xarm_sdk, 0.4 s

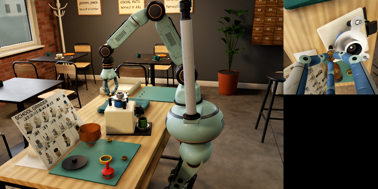R 429 92 243, 0 0 -100, -76 65 0, 14, tips 0 -14 144, 15 6 145, -14 8 145. Base. Camera -233 1433 738, 31 -89 -33, -95 -31 -3
arm.set_servo_cartesian([428.9, 91.5, 243.4, -180.0, 0.3, -130.5])
arm.set_gripper_position(86)
arm.move_thumb(0.0, -13.9, 143.6)
arm.move_index(14.5, 6.1, 145.0)
arm.move_middle(-13.7, 8.0, 144.7)
base.move(0.0, 0.0, 0.0)

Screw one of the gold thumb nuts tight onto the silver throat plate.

arm.set_servo_cartesian([430.0, 91.8, 240.5, -179.9, 0.4, -185.9])
arm.set_gripper_position(0)
arm.move_thumb(0.0, -12.3, 143.3)
arm.move_index(5.1, 2.6, 140.8)
arm.move_middle(-6.0, 3.5, 140.9)
base.move(0.1, 0.0, 0.0)
